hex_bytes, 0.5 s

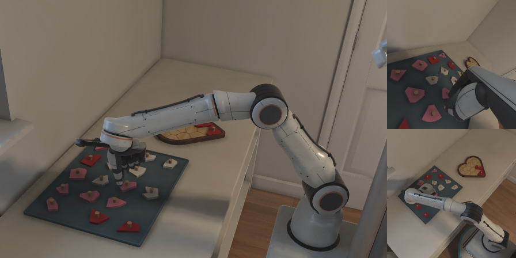R -173 903 1203, 1 100 1, 4 -1 100, 5, tips 21 47 176, 23 86 178, 9 62 105, -14 58 94, -31 56 84. Base. Camera 1775, 4 50 86, 100 -7 0

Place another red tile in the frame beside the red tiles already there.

A6B34183F810803585F69800800800800800800800800800800800800800800800800800800
